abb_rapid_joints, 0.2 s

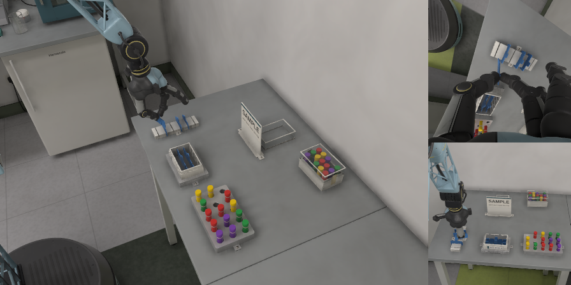R joints 9 30 5 121 -1 21 -17, 648 -33 126, 14 3 -99, 96 23 14, 0, tips 0 -11 175, 30 101 173, 0 9 178, -30 98 175. Torso joints 582. Base. Camera 349 -1009 910, 34 65 -68, 86 -50 -5
MoveAbsJ [8.7,30.3,5.2,120.7,-0.6,21.2,-17.4], vmax, fine, tool0;
g_MoveTo 0.0;
Set_thumb [0.0,-10.9,175.3];
Set_index [30.3,101.4,173.4];
Set_middle [0.0,8.9,177.6];
Set_ring [-30.3,98.1,174.8];
Set_torso [582.3];
Set_base [0.0,0.0,0.0];

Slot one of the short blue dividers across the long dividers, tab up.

MoveAbsJ [14.7,31.0,9.6,119.8,-2.7,22.3,-26.9], vmax, fine, tool0;
g_MoveTo 0.6;
Set_thumb [0.0,-1.6,171.5];
Set_index [30.3,96.3,175.5];
Set_middle [0.0,-5.2,171.5];
Set_ring [-30.3,95.7,175.8];
